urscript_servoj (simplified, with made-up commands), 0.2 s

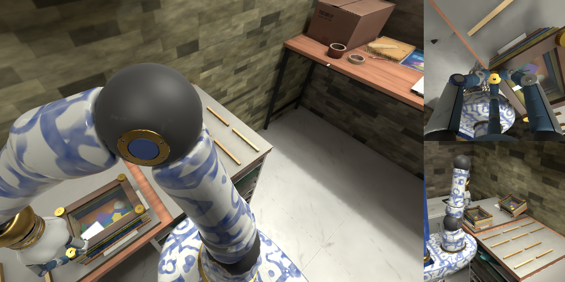R joints -21 13 34 116 -9 53 123, 301 295 112, 0 1 -100, 43 -90 0, 19, tips 0 -17 146, 15 9 146, -16 9 146. Torso joints 544. Base. Camera 0 103 663, 50 -40 -77, -63 -78 0
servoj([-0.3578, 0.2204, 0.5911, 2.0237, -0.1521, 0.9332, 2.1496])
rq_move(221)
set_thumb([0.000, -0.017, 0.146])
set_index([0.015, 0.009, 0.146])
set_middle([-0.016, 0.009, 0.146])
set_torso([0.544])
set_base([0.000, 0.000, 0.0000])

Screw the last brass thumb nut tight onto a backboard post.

servoj([-0.4196, 0.2148, 0.5231, 2.0247, -0.1363, 0.9287, 2.5282])
rq_move(248)
set_thumb([-0.001, -0.008, 0.142])
set_index([0.005, 0.004, 0.141])
set_middle([-0.004, 0.002, 0.140])
